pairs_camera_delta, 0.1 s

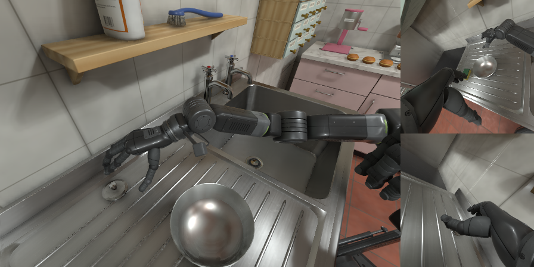R -173 96 468, -44 77 46, -84 -17 -51, 58, tips 78 33 108, 21 106 124, 4 106 125, -13 107 122, -27 104 102. L 253 39 215, -2 76 64, 99 -7 11, 96, tips 15 12 123, 21 -106 124, 4 -106 125, -13 -107 122, -28 -104 102. Camera 1347, 2 -76 -65

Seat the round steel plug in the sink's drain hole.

R: grip=-4 thumb thumb_x=+6 thumb_y=+4 thumb_z=-5 ring ring_x=+0 ring_y=+0 ring_z=+0 little little_x=-1 little_y=+0 little_z=+0 | L: position x=+0 y=+0 z=+0
